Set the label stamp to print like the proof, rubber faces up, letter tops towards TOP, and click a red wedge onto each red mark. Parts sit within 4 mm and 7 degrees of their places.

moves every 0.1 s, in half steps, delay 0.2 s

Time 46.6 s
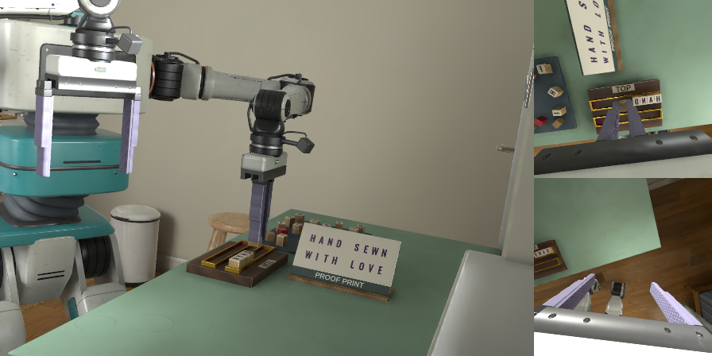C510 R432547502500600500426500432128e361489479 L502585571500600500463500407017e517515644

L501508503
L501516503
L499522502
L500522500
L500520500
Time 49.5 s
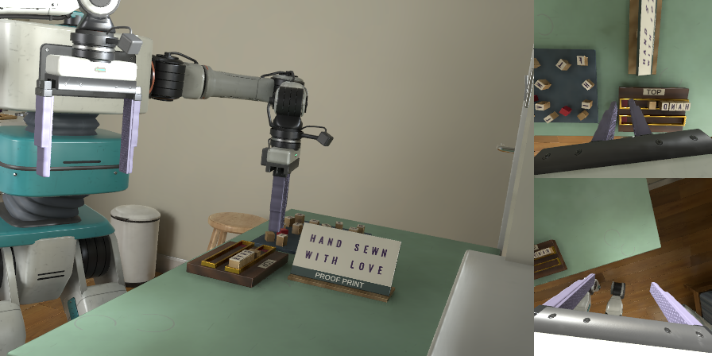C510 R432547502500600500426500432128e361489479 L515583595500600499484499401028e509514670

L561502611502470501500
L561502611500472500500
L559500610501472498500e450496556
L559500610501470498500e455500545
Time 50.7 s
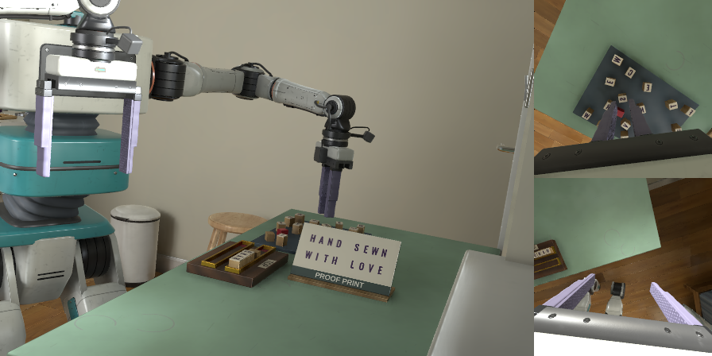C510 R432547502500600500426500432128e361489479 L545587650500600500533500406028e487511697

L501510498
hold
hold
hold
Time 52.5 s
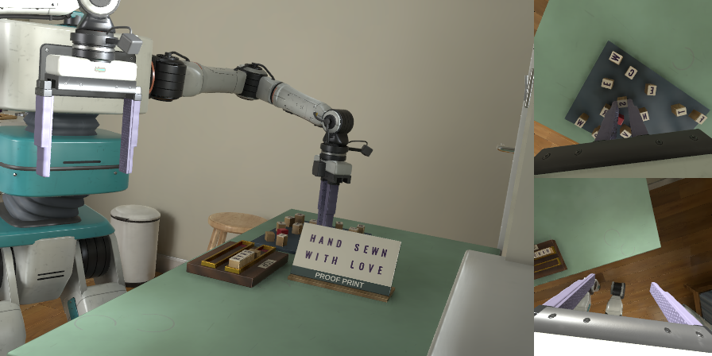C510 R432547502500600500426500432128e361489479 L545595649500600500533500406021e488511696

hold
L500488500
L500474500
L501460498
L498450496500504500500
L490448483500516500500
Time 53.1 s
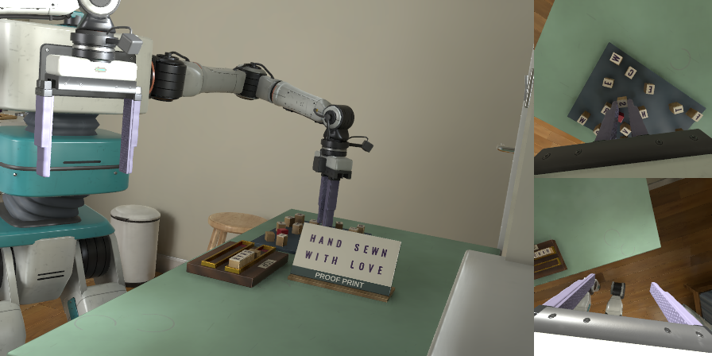C510 R432547502500600500426500432128e361489479 L545590649500600500533500406021e487511696

L480452465502532501500
L468470440502554501500
L457488421500572500500
L449496410500580500500
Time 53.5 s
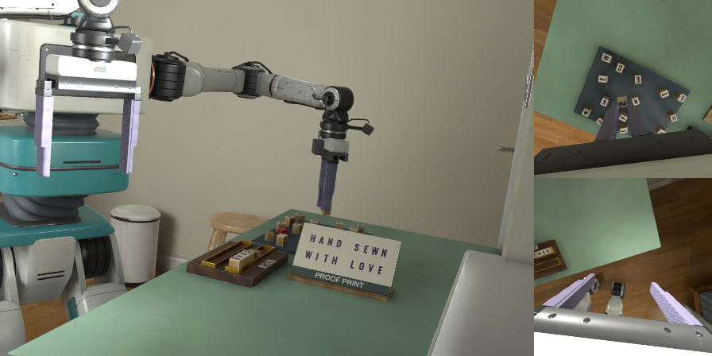C510 R432547502500600500426500432128e361489479 L541580642500600500508500400021e488511695

L447498407499584502500
L447500407499586502500
L447502407499586502500
L447500407499584502500
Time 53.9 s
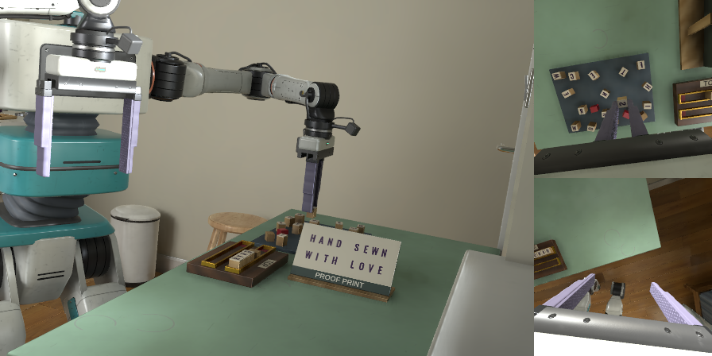C510 R432547502500600500426500432128e361489479 L529580621500600501447501415021e496511689

L447500407499584502500
Re500500500 L447500407500586500500e547500430
L447500407500586500500
L450500406499584502500
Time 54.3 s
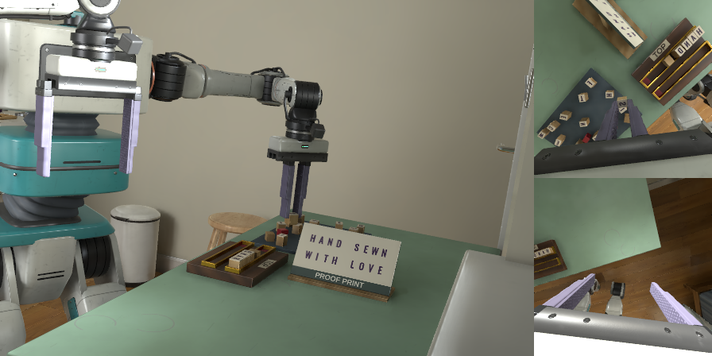C510 R432547502500600500426500432128e361489479 L517580601500600501406500466021e507513675

L451506412499580502500
L460510427497566501500
L469510446497548501500
L482512469499528502500
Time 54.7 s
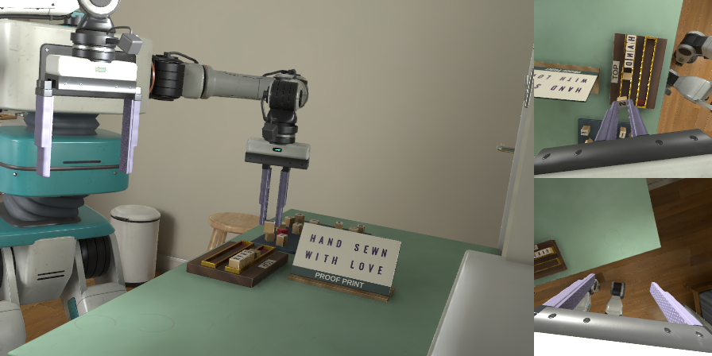C510 R432547502500600500426500432128e361489479 L507581582500600501403500525021e515513656

L493512488500512500500
L498512499
L499512502
L502510501
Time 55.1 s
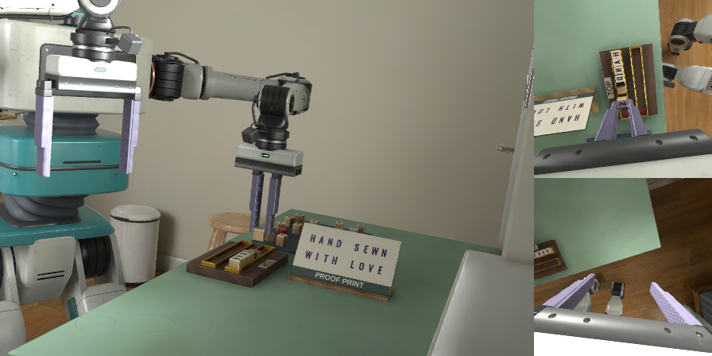C510 R432547502500600500427500432128e361489479 L504583578500600500407500538021e516514652

hold
L500502500
hold
hold
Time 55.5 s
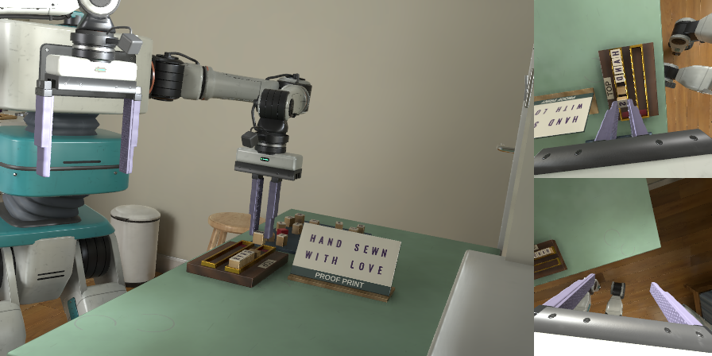C510 R432547502500600500426500432128e361489479 L504585578500600500407500537021e516515652

hold
L500508500
L498516499
L498520499
L500522500
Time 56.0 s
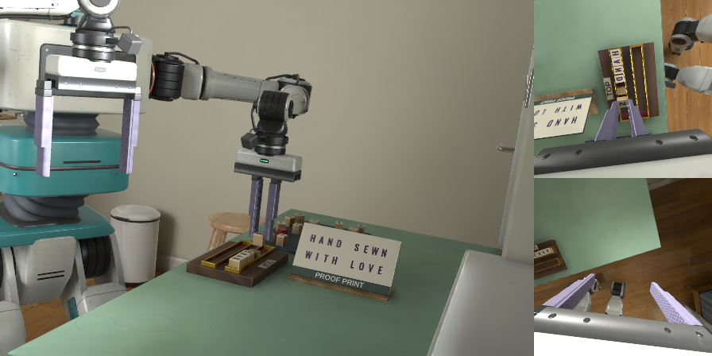C510 R432547502500600500426500432128e361489479 L504587578500600500407500537021e516516652

L499520497
L498518496
L496512492
L495506487
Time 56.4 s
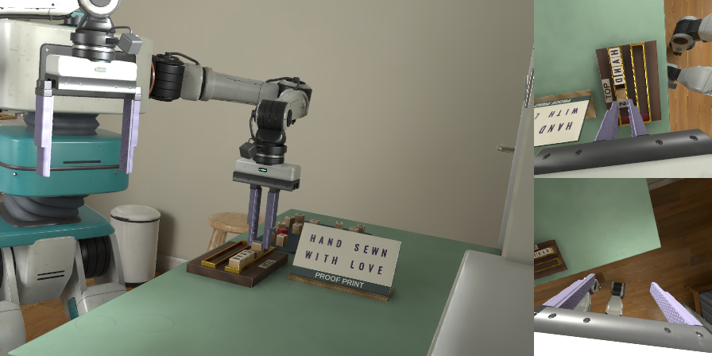C510 R432547502500600500426500432128e361489479 L504591577500600500407500537021e516517651

L493502481499498502500e503498481
L493500481e503494481
L495500487
L497504493
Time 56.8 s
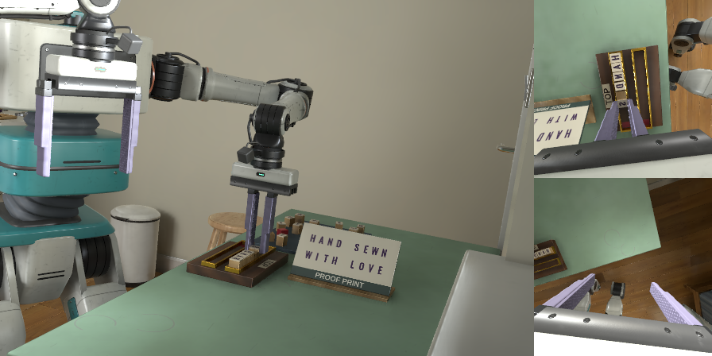C510 R432547502500600500426500432128e361489479 L502592574500600500407500537021e517517647

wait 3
L500500500500500500510
L500500500500500500509
hold
hold
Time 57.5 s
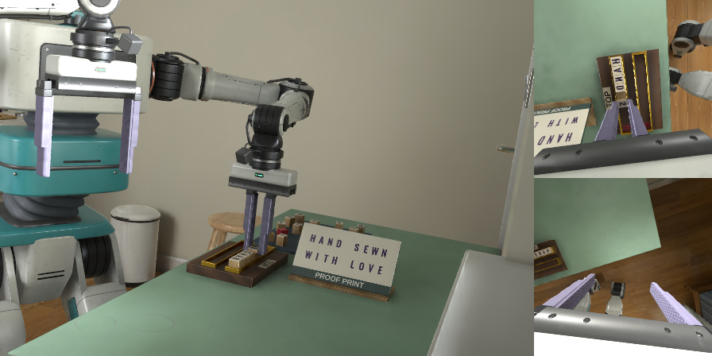C510 R432547502500600500426500432128e361489479 L502592573500600500407500537021e517517646

hold
hold
L500494500
L500478500
L502464504
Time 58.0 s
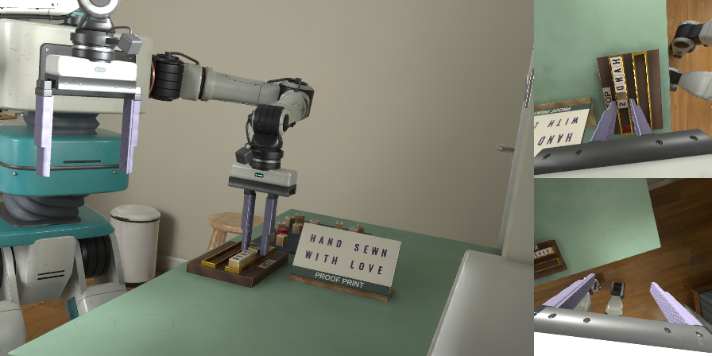C510 R432547502500600500426500432128e361489479 L502592573500600500407500537030e517517646

L508458510500498500500
L524466528500494500500
L547482556500488500500
L567494579500482500500
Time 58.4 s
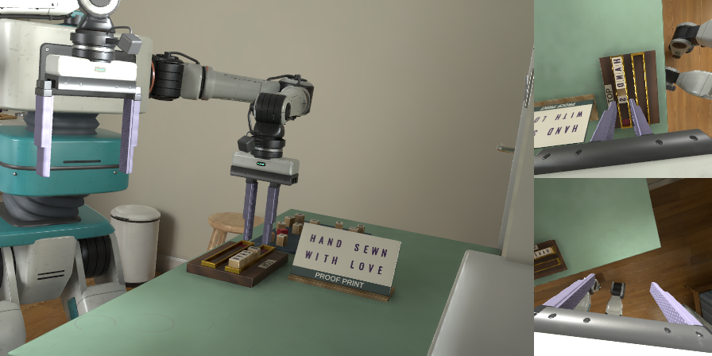C510 R432547502500600500426500432128e361489479 L503584575500600500407500536030e516514650

L579500597500480500500
L587502607500478500500
L591502609500476500500
L589500608503476499500
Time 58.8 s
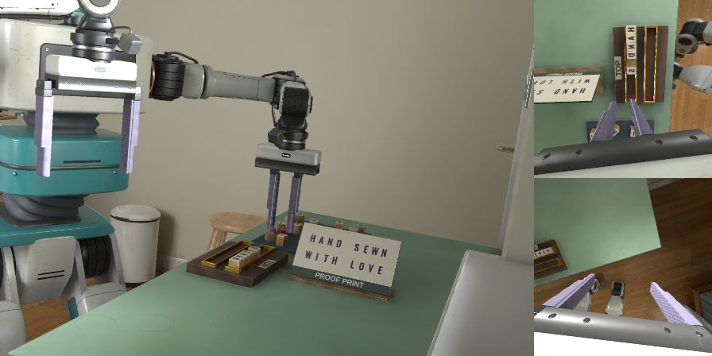C510 R432547502500600500426500432128e361489479 L519583593500600499403500523030e509513671

L590500606503476499500
L590502606501478498500
L588504605501478498500
L579508594501480498500
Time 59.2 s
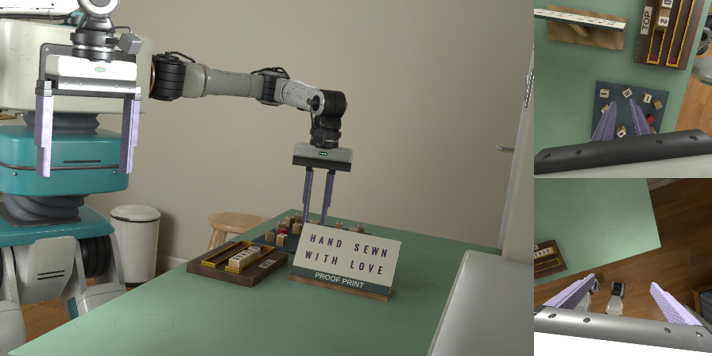C510 R432547502500600500426500432128e361489479 L539583617499600500400499504030e501512683

L562512573501484498500
L540514548501488498500
L519516522
L507518507
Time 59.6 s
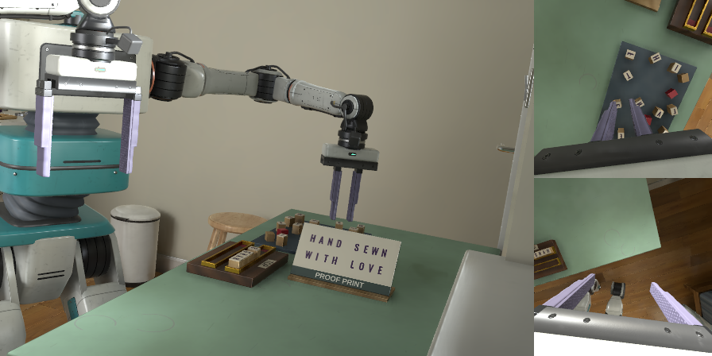C510 R432547502500600500426500432128e361489479 L555585636499600499400499490030e499512686

L503516499
L501512498
L501508498
L498506499
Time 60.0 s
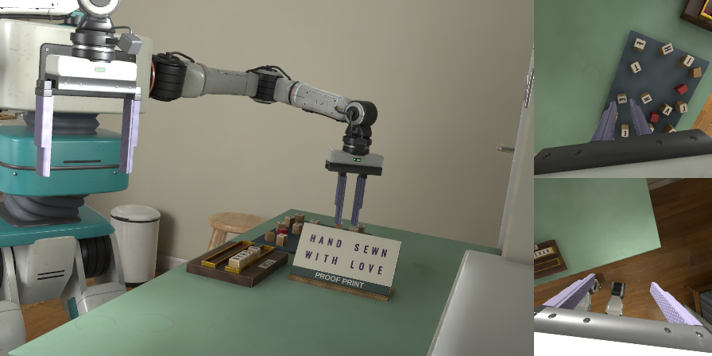C510 R432547502500600500426500432128e361489479 L556589638500600500401500489030e499512685

hold
L500500500
hold
hold
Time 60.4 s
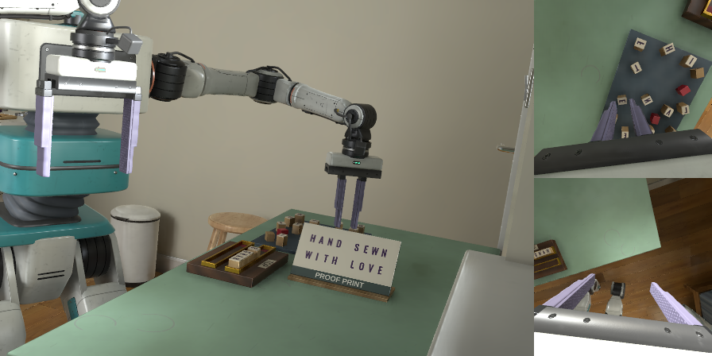C510 R432547502500600500426500432128e361489479 L556590638500600500401500489030e499512685

L500508500
L499518502500498500500
L501524503
L502524501
L500516500
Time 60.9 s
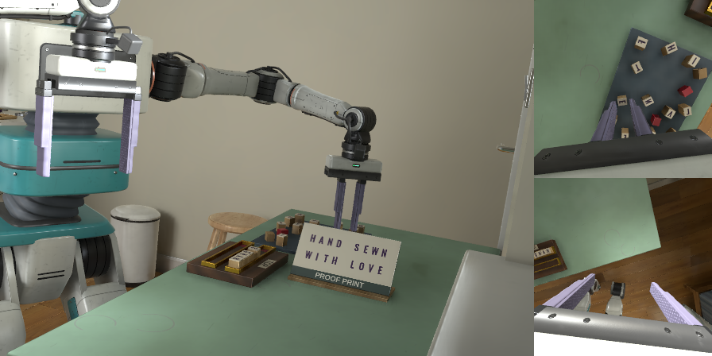C510 R432547502500600500427500432128e361489479 L556593638500600500401500488030e499512685

hold
hold
L500500500500500500470
hold
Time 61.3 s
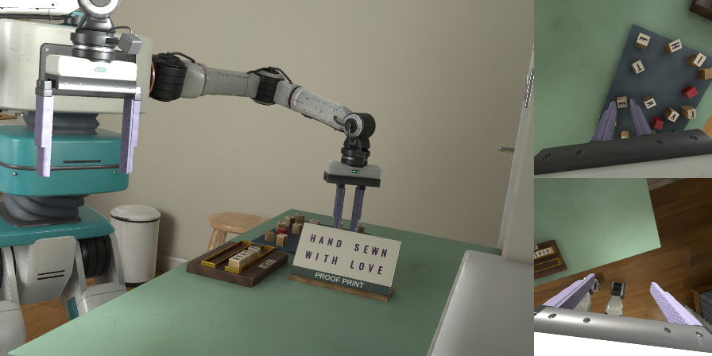C510 R432547502500600500426500432128e361489479 L556595638500600500401500488030e499512685

hold
hold
hold
hold
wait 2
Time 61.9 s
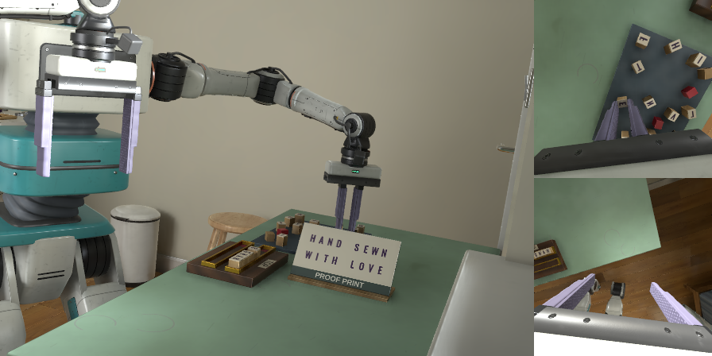C510 R432547502500600500426500432128e361489479 L556595638500600500401500488021e499512685

L500488500
L500474500
L500460500
L498450496
L485446483500504500500
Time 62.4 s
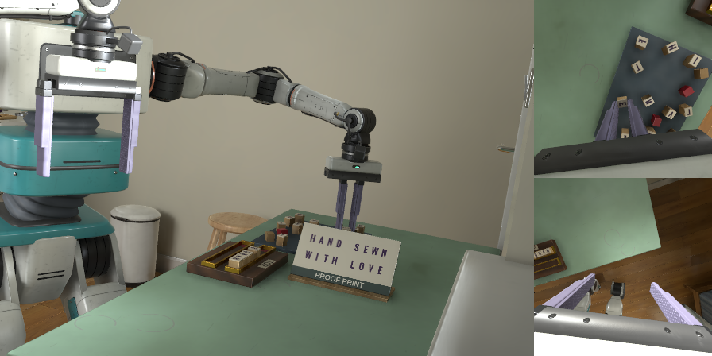C510 R432547502500600500426500432128e361489479 L556590638500600500401500488021e499512685

L470452465500510500500
L450470442502514501500
L434486422501518503500
L425496411499520502500
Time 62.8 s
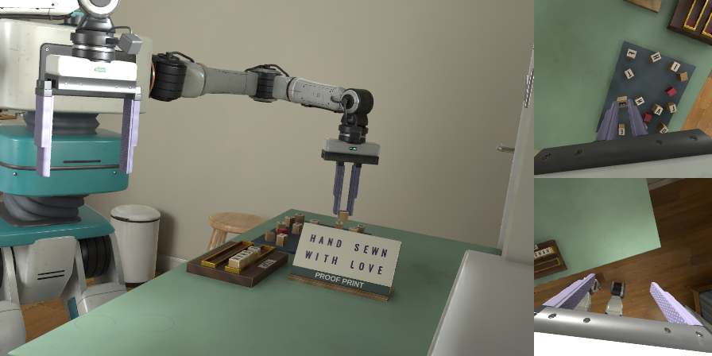C510 R432547502500600500426500432128e361489479 L550580630500600500400500495021e499511685

L422500409499522502500
L420500408499522502500
L422500409499522502500
L422500409499522502500
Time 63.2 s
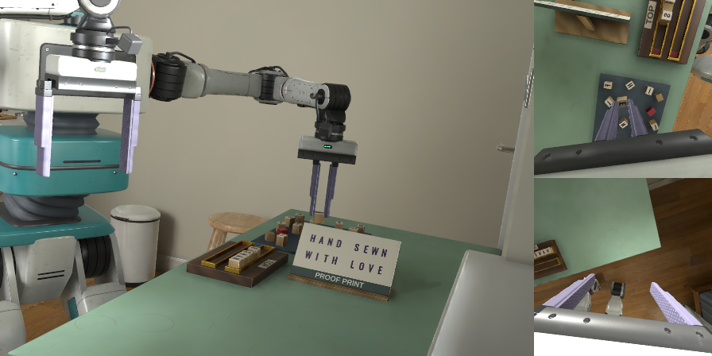C510 R432547502500600500426500432128e361489479 L533579610500600500401500511021e503513679

L422502409499522502500e539506432
L422502409500520500500e537502426
L425504414500520500500
L437508429499518502500
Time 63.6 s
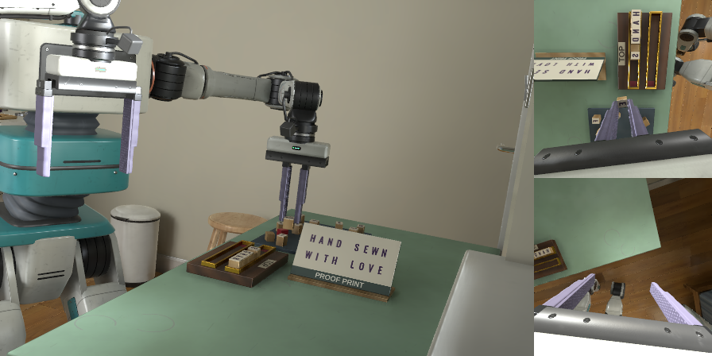C510 R432547502500600500426500432128e361489479 L515580590500600500404500527021e512514665

L454510447499512502500
L475512469497506501500
L492512487
L497512498
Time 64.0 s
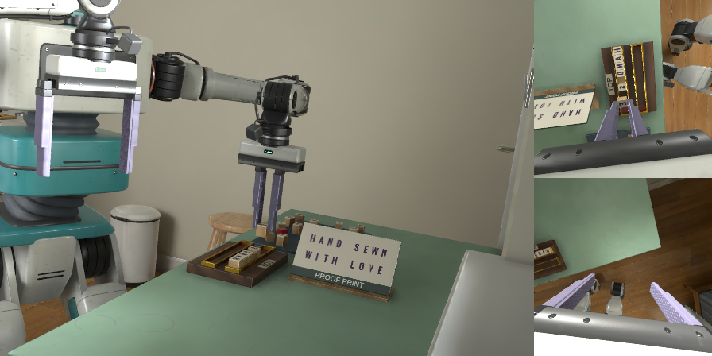C510 R432547502500600500427500432128e361489479 L505582578500600500407500536021e516517652

L499512502
L500510500
hold
L500502500
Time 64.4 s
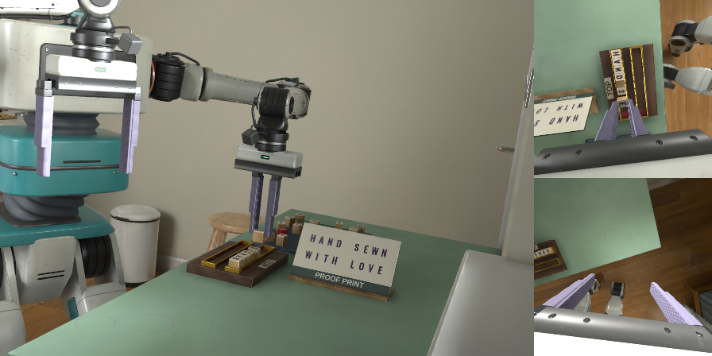C510 R432547502500600500426500432128e361489479 L504584578500600500407500537021e515518652

hold
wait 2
L502508501500502500500
L502518501
L502524501
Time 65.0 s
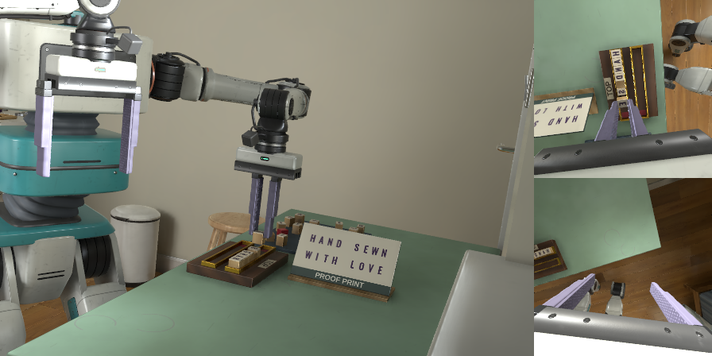C510 R432547502500600500426500432128e361489479 L504585578500600500407500537021e515518652

L500524500
L498520499
L498516496
L498512496
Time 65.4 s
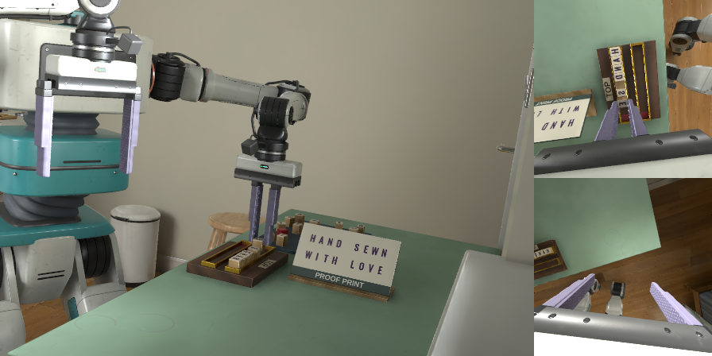C510 R432547502500600500426500432128e361489479 L504590578500600500407500537021e515520652

L499510497
hold
hold
L500502500500500500510
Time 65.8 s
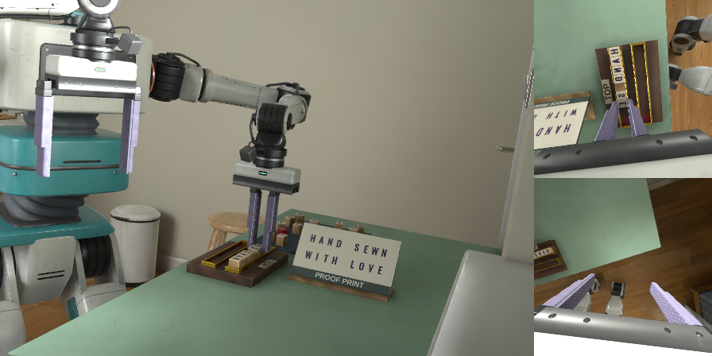C510 R432547502500600500426500432128e361489479 L504592577500600500407500537021e515520651

L500502500500500500509
hold
hold
L500496500
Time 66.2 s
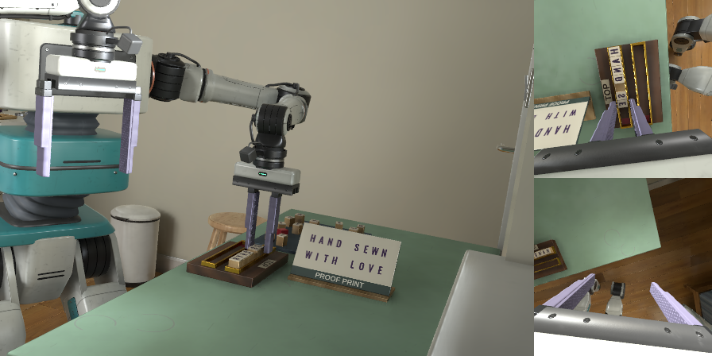C510 R432547502500600500426500432128e361489479 L504592577500600500407500537031e515520651

L500484500
L502470501
L504462505500496500500
L512460515500490500500
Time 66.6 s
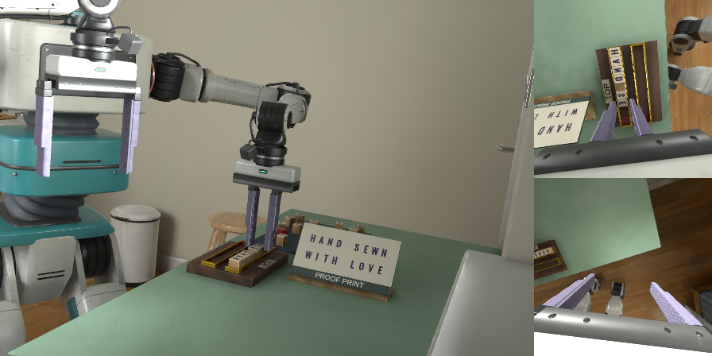C510 R432547502500600500426500432128e361489479 L504589577500600500407500537030e515519652

L529474539500478500500
L549490564502464501500
L565498582502452501500
L573500592500446500500
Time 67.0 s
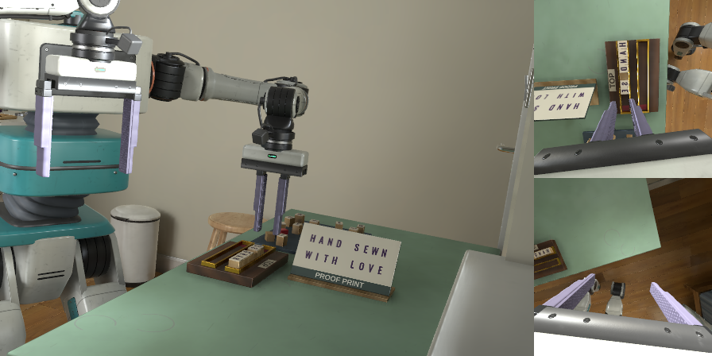C510 R432547502500600500426500432128e361489479 L510583585500600500402500521030e513517661

L577500597500442500500
L577500600501442498500
L577502600501442498500
L577500600501442498500
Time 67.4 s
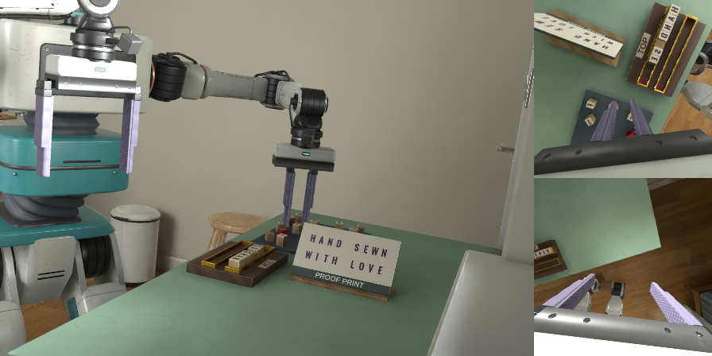C510 R432547502500600500426500432128e361489479 L527583607500600500402500478030e504514678

L578500598500442500500
L578500598500442500500
L577500597503442499500
L577500597503444499500
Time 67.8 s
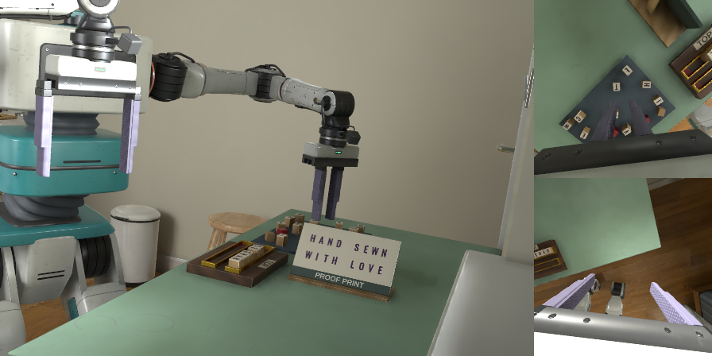C510 R432547502500600500426500432128e361489479 L545583629499600499422499437030e497511687

L577502597501444498500
L572506594501446498500
L560510576501456498500
L547514556501466498500
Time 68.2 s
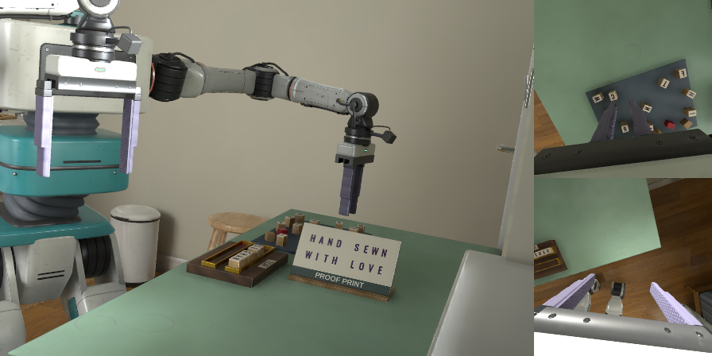C510 R432547502500600500426500432128e361489479 L561584650499600499456499410030e497510688

L528516531501482498500
L509518511501494498500
L502516501
L501514498501500498500
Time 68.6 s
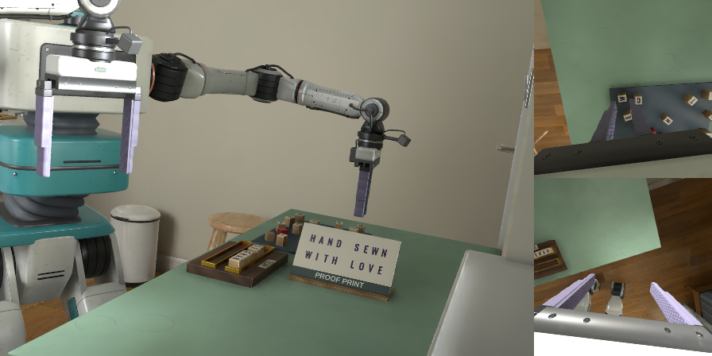C510 R432547502500600500426500432128e361489479 L568587659499600499471499404030e498511686

L501512498
L500508500
hold
hold
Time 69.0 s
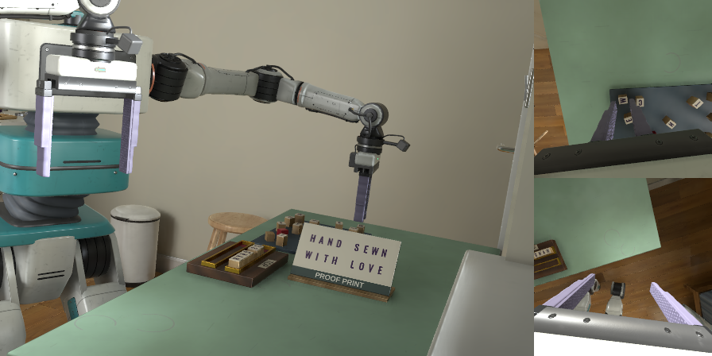C510 R432547502500600500426500432128e361489479 L568590659500600500471500404030e499512686

hold
L498510499
L498518499
L498524499502502501500
L501524498
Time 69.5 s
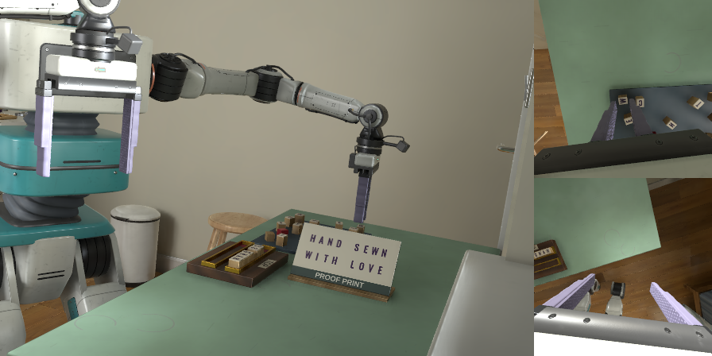C510 R432547502500600500426500432128e361489479 L568591658500600500471500404030e499512686

L500516500500500500500
hold
hold
L501498498500500500470
